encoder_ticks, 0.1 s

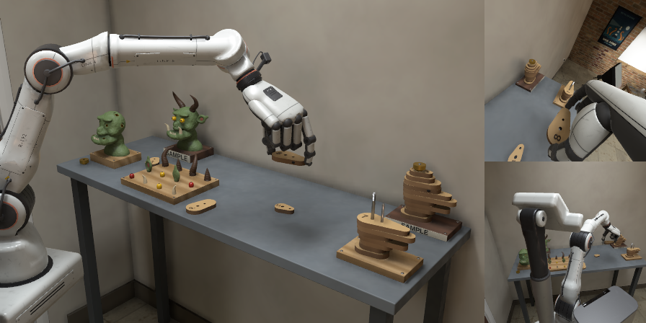R joints 60 18 75 -46 69 47, 351 -633 1069, 18 -8 -98, -41 -91 0, 63, tips 22 8 177, 21 123 178, 9 63 91, -14 59 82, -31 59 74. Torso joints 384. Base. Camera -886 -920 1513, 89 30 -35, 31 -95 -1
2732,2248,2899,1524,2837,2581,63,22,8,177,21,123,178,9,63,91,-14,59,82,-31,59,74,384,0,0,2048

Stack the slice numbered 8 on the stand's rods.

2732,2248,2899,1525,2837,2580,48,22,15,177,21,116,178,9,63,92,-14,59,82,-30,58,74,384,-41,-47,2049
